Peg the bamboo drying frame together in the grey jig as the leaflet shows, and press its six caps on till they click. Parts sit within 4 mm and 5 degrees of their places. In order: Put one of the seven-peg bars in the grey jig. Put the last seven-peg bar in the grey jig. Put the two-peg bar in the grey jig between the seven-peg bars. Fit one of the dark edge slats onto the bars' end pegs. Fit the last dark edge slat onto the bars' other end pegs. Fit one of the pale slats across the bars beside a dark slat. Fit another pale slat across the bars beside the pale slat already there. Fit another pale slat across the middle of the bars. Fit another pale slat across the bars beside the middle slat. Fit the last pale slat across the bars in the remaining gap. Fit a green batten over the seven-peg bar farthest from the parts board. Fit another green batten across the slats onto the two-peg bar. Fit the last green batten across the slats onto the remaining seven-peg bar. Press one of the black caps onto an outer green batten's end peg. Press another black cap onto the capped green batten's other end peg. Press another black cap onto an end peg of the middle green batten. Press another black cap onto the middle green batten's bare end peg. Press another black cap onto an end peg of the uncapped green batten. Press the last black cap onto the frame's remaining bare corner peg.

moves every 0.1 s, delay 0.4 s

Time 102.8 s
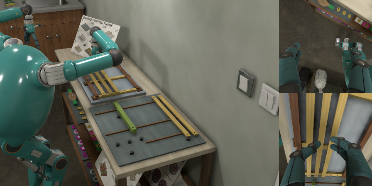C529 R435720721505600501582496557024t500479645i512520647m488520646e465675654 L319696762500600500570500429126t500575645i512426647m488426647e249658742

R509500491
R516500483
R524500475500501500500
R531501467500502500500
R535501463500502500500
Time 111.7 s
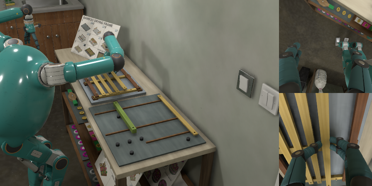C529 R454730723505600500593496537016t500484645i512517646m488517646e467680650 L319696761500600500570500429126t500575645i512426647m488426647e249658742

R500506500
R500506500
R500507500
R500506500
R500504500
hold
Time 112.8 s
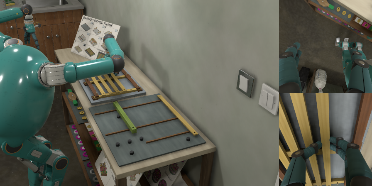C529 R454734723505600499593496537016t500484645i512517646m488517646e467682650 L319696761500600500570500429126t500575645i512426647m488426647e249658742

Rt500498500i500503500m500503500
Rt500499499
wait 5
R500495500
R501488499
R506479494500500499500t500499501
R512474486
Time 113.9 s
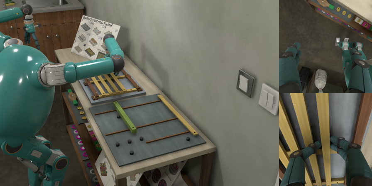C529 R454734723505600499593496537022t500481645i512520647m488520647e467682650 L319696761500600500570500429126t500575645i512426647m488426647e249658742

R521478475t500498501
R529486465500500499500e514490464
R534494460e514493457
R535498459501500499500i500501500e512496455
R535501460501500498500e509497457
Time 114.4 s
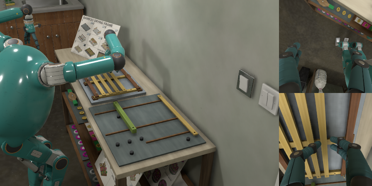C529 R460723717506600499593495537023t500480645i512520647m488520647e469677645 L319696762500600500570500429126t500575645i512426647m488426647e249658742

R535500460
R535499460500499499500
R535500459500500499500
R535500459501500498500
R535500460
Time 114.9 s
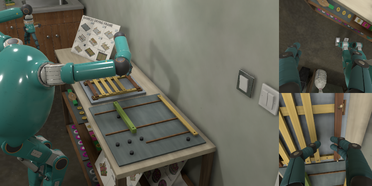C529 R478722695508600501593492536024t500479646i512521647m488520647e475675621 L319696761500600500570500429126t500575645i512426647m488426647e249658742

R535500460
R535500460500500499500e492490467
R535500460501500498500
R535500460501500498500
R535500460
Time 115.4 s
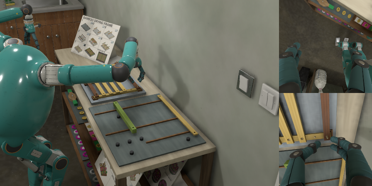C529 R500722671510599502592490537024t500479646i512521647m488520647e474673599 L319696761500600500570500429126t500575645i512426647m488426647e249658742

R536500460501500498500
R536500460
R535500460501500498500
R535500460
R535500460500500498500
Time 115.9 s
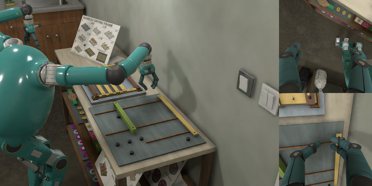C529 R517722651513599504592487537024t500479646i512521647m488520647e470669585 L319696762500600500570500429126t500575645i512426647m488426647e249658742

R535502460501500498500
R533506462501500498500
R525517472
R516526483500500499500
R508523492500500499500
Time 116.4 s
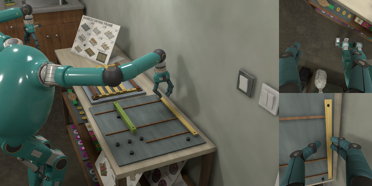C529 R538722626515599506592484537024t500479646i512521647m488520647e468668580 L319696762500600500570500429126t500575645i512426647m488426647e249658742

R503515497e499501499
R500508500500500499500e499497499
R500502500
hold
hold
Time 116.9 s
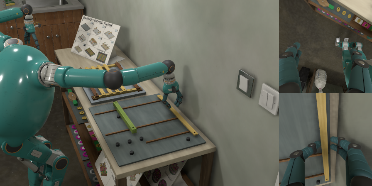C529 R544732619516598506591483537024t500479646i512521647m488520647e468671581 L319696761500600500570500429126t500575645i512426647m488426647e249658742

R500503500
R501507500
R501510501
R500511500
R499507500
R499503500
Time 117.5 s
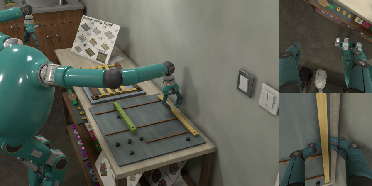C529 R544734619517598506591482537024t500479646i512521647m488520647e468671580 L319696761500600500570500429126t500575645i512426647m488426647e249658742

R498500499499500502500
R498500498498500505500
R499501499497500508500
R499503500496500510500
R499502501497500507500
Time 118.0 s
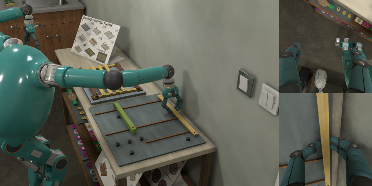C529 R544737619517598506591482537024t500479646i512521647m488520647e469672581 L319696761500600500570500429126t500575645i512426647m488426647e249658742

hold
R500500499
hold
hold
Rt500505500i500496500m500496500
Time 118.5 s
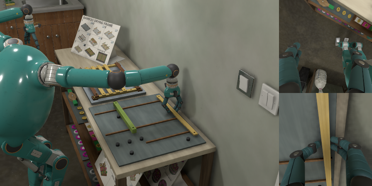C529 R543738619504600501593496537025t500479646i512521647m488521647e472676589 L319696762500600500570500429126t500575645i512426647m488426647e249658742

R501501500i500495500m500495500
Rt500505500i500495500m500495500
Rt500500499i500495500m500500499
Rt500511495i500493497m500492497
R500500500t500522490i500485494m500484494
R500495500t500529485i500479490m500478491
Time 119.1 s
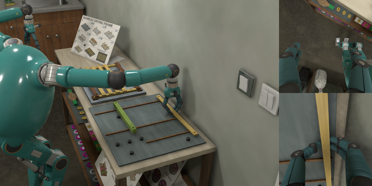C529 R543738619504600501593496537019t500481646i512518647m488518647e472676589 L319696761500600500570500429126t500575645i512426647m488426647e249658742

R500487500
R500475500t500527486
R497465503
R489463514
R480468527
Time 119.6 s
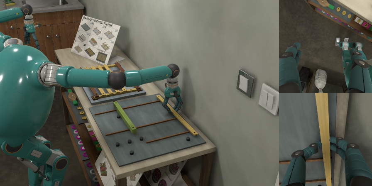C529 R543735619504600501593496537016t500484645i512516646m488517646e472675589 L319696761500600500570500429126t500575645i512426647m488426647e249658742

R472480536499500501500
R468491542
R467498544
R467500544e501498506
R468500544e502498510
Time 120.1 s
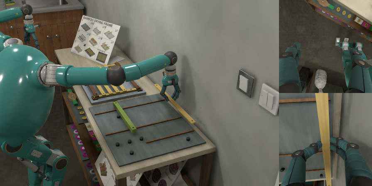C529 R535719629504600500593496537016t500484645i512516646m488517646e471669588 L319696761500600500570500429126t500575645i512426647m488426647e249658742

R468500544500500500500
R467500544
R467500544
R467500544
R468500545
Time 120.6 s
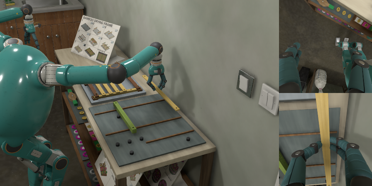C529 R518719653504600500593496537016t500484645i512516646m488517646e472669593 L319696761500600500570500429126t500575645i512426647m488426647e249658742

R468500545
R468500544e502500532
R467500544e500500534
R467499544 Le500500500
R468500544
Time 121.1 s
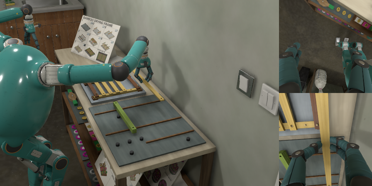C529 R502719676504600500593496537016t500484645i512516646m488517646e475673608 L319696761500600500570500429126t500575645i512426647m488426647e249658742

R468501544
R468498545e491497543
R468501544
R468502544
R469506542
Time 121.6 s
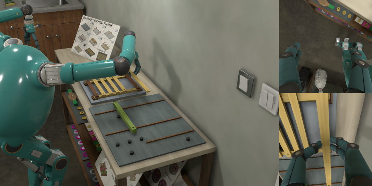C529 R484719700504600500593496537016t500484645i512516646m488517646e474674629 L319696761499600500570500429126t500575645i512426647m488426647e249658742

R476515532
R485525521
R493524510
R498516504t500526487i500478490m500478491
R500508500
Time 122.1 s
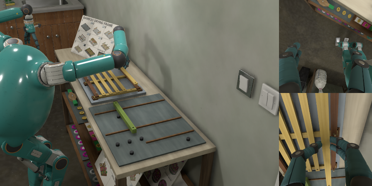C529 R467721723504600500593496537016t500484645i512516646m488517646e466675650 L319696762500600500570500429126t500575645i512426647m488426647e249658742

hold
hold
hold
R499502500499501499500
R499504500499502499500
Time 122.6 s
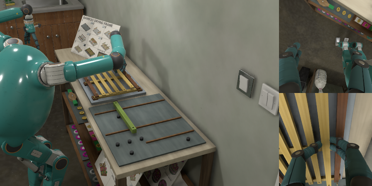C529 R464730727505600500593496537016t500484645i512516646m488517646e465680652 L319696761500600500570500429126t500575645i512426647m488426647e249658742

R500506500
R501507500
R500507500499500500500
R500506500
hold
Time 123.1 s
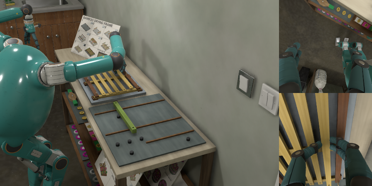C529 R464731727505600499593495536016t500484645i512516646m488517646e465680653 L319696762500600500570500429126t500575645i512426647m488426647e249658742

hold
R500500500
hold
Rt500520491i500483493m500483493
Rt500507497i500494498m500494498
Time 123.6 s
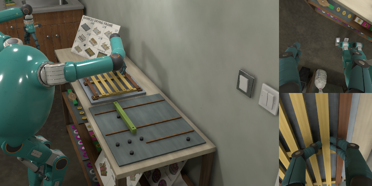C529 R464734727505600499593495536017t500483645i512517647m488517646e465681653 L319696761500600500570500429126t500575645i512426647m488426647e249658742

Rt500499500i500501500m500501500
Rt500498500i500502500m500502500
Rt500498500i500503500m500503500
hold
Rm500501500
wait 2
R500495500t500498500i500502500m500501500
R500488498
R501479491e505486491
R503473481t500499500i500501500m500501500
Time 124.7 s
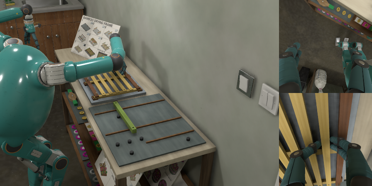C529 R464734727505600498593495536022t500480645i512519646m488520646e465681653 L319696761500600500570500429126t500575645i512426647m488426647e249658742

R504477466t500499500
R506485453t500499500
R507495446500499500500
R507499445t500499500
R507500446
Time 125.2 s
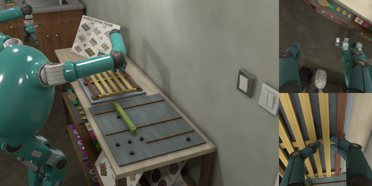C529 R465723719506600499593495536026t500478645i512521647m488521647e469676646 L319696762500600500570500429126t500575645i512426647m488426647e249658742

R507500446e505493445
R507500445e501491442
R507500445500500501500e496489442
R506501445
R507500446
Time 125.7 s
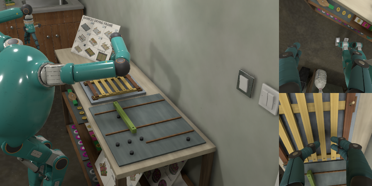C529 R470721686506600500593494536027t500477645i512522647m488522647e475674616 L319696762500600500570500429126t500575645i512426647m488426647e249658742

R507501446499499501500
R507500446
R506499446
R506500446
R507500447500500501500
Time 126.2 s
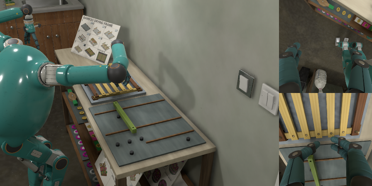C529 R473721657505600500593496537027t500477645i512522647m488522647e469667585 L319696761500600500570500429126t500575645i512426647m488426647e249658742

R507500447
R507500446501499500500e454475468
R507500446e456480473
R507500447e459484479
R507502448e464488484
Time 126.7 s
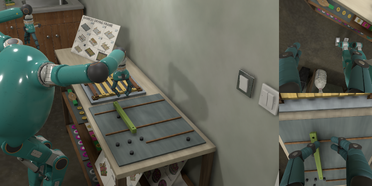C529 R477721630504600500593496537027t500477645i512522647m488522647e449651560 L319696761500600500570500429126t500575645i512426647m488426647e249658742

R506509456
R505516468
R503518482
R501514493500500500500
R500507499
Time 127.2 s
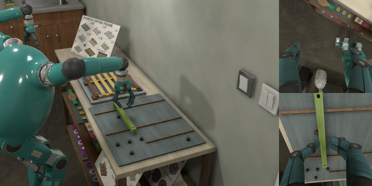C529 R480723602505600501592495538027t500477645i512522647m488522647e428643549 L319696761500600500570500429126t500575645i512426647m488426647e249658742

R500502500
hold
hold
R500502500
R500504500
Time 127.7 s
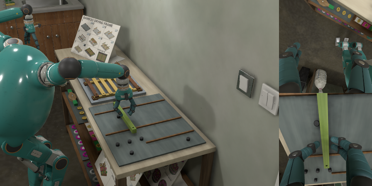C529 R481729597505600501592495538027t500477645i512522647m488522647e427643549 L319696761500600500570500429126t500575645i512426647m488426647e249658742

R500509500
R500512500
R500508501
R500503500
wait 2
Rt500503500i500496500m500496500
